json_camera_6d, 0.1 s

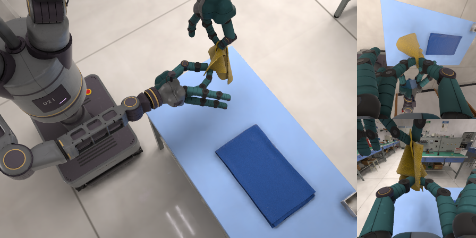R 112 -198 1441, 84 -46 30, 54 76 -35, 2, tips 0 -19 232, 37 163 208, 0 12 236, -37 160 211. L 158 -301 1344, 18 54 82, 63 58 -52, 0, tips 0 17 232, 37 -124 232, 0 -11 236, -37 -124 232. Camera 2396, -5 -37 -93
{"right": {"position": [0.112, -0.198, 1.441], "rotation": [0.065, -0.455, -0.888, 0.540, 0.765, -0.352], "gripper": 0.002, "thumb": [0.000, -0.019, 0.232], "index": [0.037, 0.163, 0.208], "middle": [0.000, 0.012, 0.236], "ring": [-0.037, 0.160, 0.211]}, "left": {"position": [0.158, -0.301, 1.344], "rotation": [0.755, -0.611, 0.237, 0.631, 0.580, -0.516], "gripper": 0.000, "thumb": [0.000, 0.017, 0.232], "index": [0.037, -0.124, 0.232], "middle": [0.000, -0.011, 0.236], "ring": [-0.037, -0.124, 0.232]}}

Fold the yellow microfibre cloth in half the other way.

{"right": {"position": [0.109, -0.193, 1.445], "rotation": [0.062, -0.448, -0.892, 0.540, 0.767, -0.347], "gripper": 0.000, "thumb": [0.000, -0.015, 0.232], "index": [0.037, 0.164, 0.207], "middle": [0.000, 0.005, 0.235], "ring": [-0.037, 0.165, 0.206]}, "left": {"position": [0.158, -0.301, 1.344], "rotation": [0.756, -0.611, 0.236, 0.630, 0.580, -0.516], "gripper": 0.000, "thumb": [0.000, 0.000, 0.225], "index": [0.037, -0.125, 0.232], "middle": [0.000, 0.016, 0.222], "ring": [-0.037, -0.124, 0.232]}}
